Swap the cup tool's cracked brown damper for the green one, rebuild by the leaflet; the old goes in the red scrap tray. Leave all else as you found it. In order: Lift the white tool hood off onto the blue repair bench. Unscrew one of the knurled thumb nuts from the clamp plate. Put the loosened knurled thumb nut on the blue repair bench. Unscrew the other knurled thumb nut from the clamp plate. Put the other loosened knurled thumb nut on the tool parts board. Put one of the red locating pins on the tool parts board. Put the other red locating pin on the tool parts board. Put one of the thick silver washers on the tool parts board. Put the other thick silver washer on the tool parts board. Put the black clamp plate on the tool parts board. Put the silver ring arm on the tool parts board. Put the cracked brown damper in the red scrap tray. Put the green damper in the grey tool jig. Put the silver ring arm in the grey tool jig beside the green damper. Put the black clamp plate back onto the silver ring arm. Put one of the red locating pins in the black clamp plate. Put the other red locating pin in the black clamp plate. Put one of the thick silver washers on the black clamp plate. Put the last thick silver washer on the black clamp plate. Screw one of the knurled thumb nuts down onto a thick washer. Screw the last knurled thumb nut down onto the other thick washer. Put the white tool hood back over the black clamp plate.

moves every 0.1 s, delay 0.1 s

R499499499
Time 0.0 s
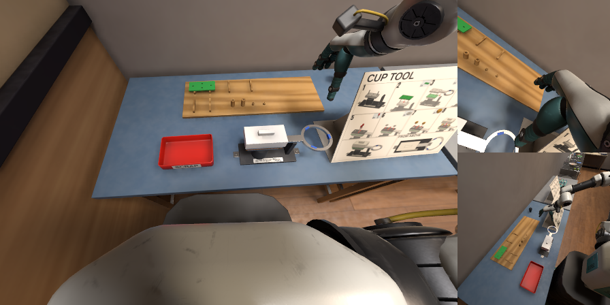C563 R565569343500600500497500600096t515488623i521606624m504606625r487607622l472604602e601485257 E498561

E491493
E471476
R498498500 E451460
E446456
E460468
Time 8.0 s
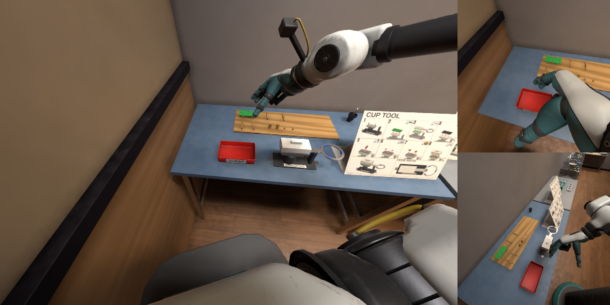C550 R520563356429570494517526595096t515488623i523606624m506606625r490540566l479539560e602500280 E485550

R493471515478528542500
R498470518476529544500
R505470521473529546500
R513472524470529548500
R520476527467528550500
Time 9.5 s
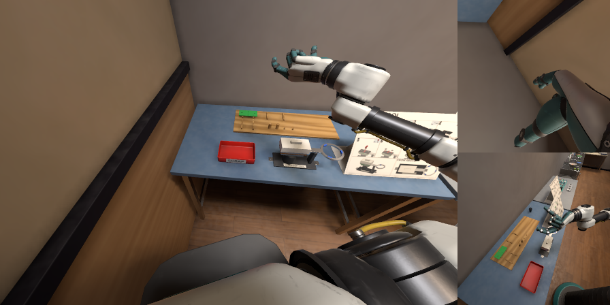C550 R555546391498486599402519501096t515488623i523606624m506606625r490540566l479539560e619563277 E485550

R505521507480508534500
R504531509475509534500
R505543510469510532500
R507551508465510528500
R511554504463510522500
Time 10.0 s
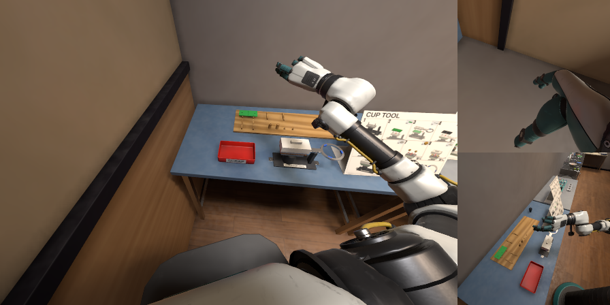C550 R559565395509534594408466521096t515488623i523606624m506606625r490540566l479539560e611584279 E485550

R514553498464510517500
R516550493465511514500
R517545488467511512500
R516540484469510510500
R516534482472510508500
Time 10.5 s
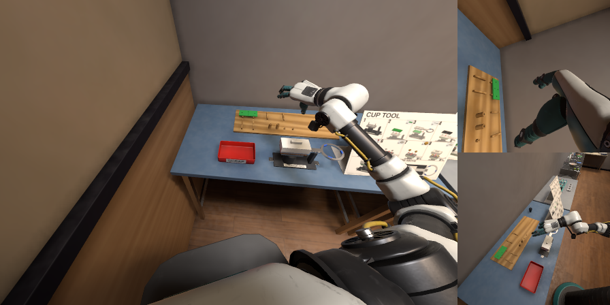C550 R567593391507583555426467558096t515488623i523606624m506606625r490540566l479539560e610584280 E485550

R514530481474509506500
R513524481476509505500
R511519482479508504500
R509515483483507504500
R507511485486506503500
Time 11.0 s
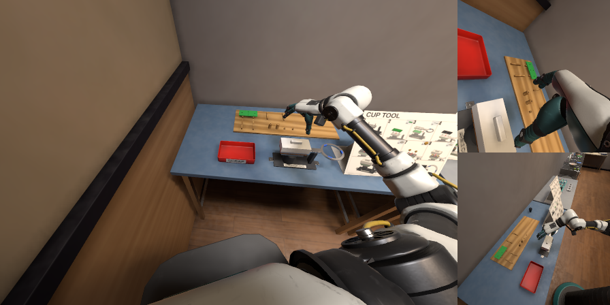C550 R574607380503599516439489578096t515488623i523606624m506606625r490540566l479539560e611581280 E485550

R506508488489504502500
R504505491491503501500
R502502494494502501500
R500500496
hold
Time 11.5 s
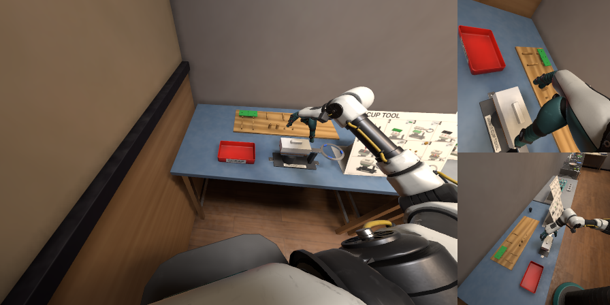C550 R576611375500600500444500583096t515488623i523606624m506606625r490540566l479539560e612580280 E485550

hold
hold
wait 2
R498498500
R497497499
hold
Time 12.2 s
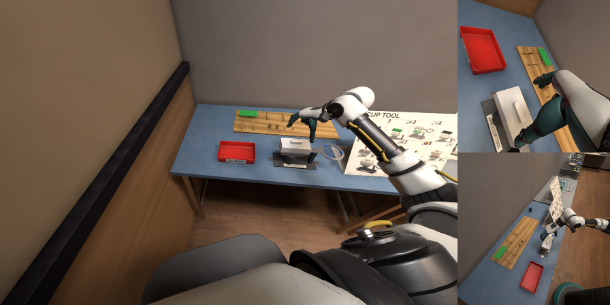C550 R576611375500600500444500583096t515488623i523606624m506606625r490540566l479539560e612580280 E485550

hold
R499499500
hold
R499499500500502500500t500511501i500485501m500488500
R499500500500506500500
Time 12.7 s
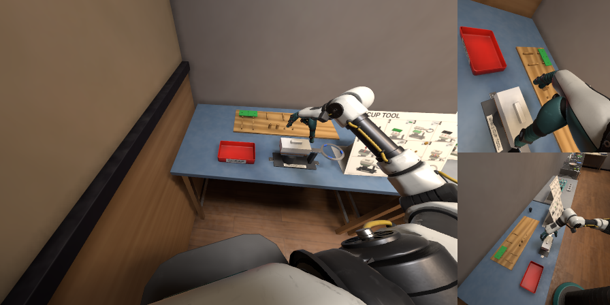C550 R576611375500600500445500583096t515491624i523601625m506603625r490540566l479539560e612580280 E485550

R500502500500509500500t500514501i500488500m500488500
R499503500500510500500t500512500i501489500m500488500
R499503500500510500500t500512500i501488500m500488500
R499503500500510499500t500511500i500489500m500488500
R500503500500510499500t500511500i500488500m500488500
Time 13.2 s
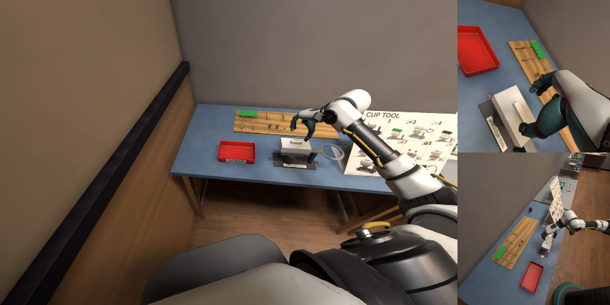C550 R576613375500600500459500591054t515511625i524579625m506582625r490540566l479539560e611582279 E485550

R499503500500510500500t500510500i500489500m500488500
R499503500500510500500t500509500i500494500m500495500
R499503501500510500500t500503500i500497500m500495500
R500503501500510500500t500503500m500496500
R500503501500510500500t500503499i500497499m500498499
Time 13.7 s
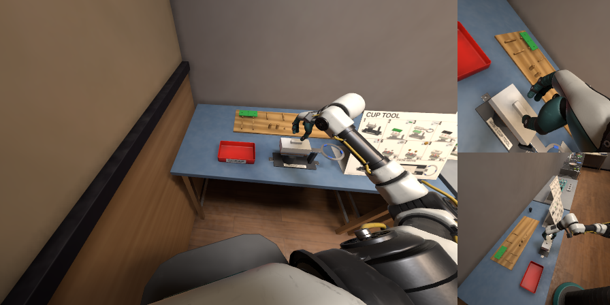C550 R577615376499600500476500597032t515522625i524568626m506570626r490540566l479539560e609588279 E485550

R500503500500510499500t501515496i499492498m500493497r500501498l500500498
R499503500500510499500t500505499i499498499m500497499r500501500l500500499
R499503500500510499500t501510498i499496499m500494499r500501498l500500498
R499503500500510500500t499494502i501505501m500503502r500500501l500500501
R499503500500511500500
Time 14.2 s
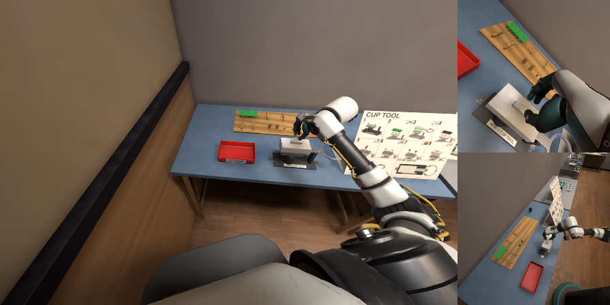C550 R577618376500600500494500600016t516532623i523564624m506564624r490541564l479539558e603595279 E485550

R499503501500511500500
R499503501500510499500m500502500r500500501
R500502500500509499500
R499501499500506500500
R499500499500503500500
